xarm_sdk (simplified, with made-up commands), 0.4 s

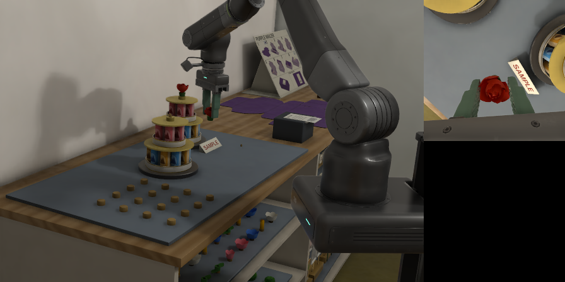R 332 -542 150, 0 0 -100, 46 -89 0, 36. Base. Camera 524 1281 595, -11 -95 -28, -99 9 5
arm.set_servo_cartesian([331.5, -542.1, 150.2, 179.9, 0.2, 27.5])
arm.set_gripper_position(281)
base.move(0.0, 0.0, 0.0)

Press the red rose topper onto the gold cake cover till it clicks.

arm.set_servo_cartesian([401.6, -472.8, 197.3, 180.4, 0.1, 48.5])
arm.set_gripper_position(234)
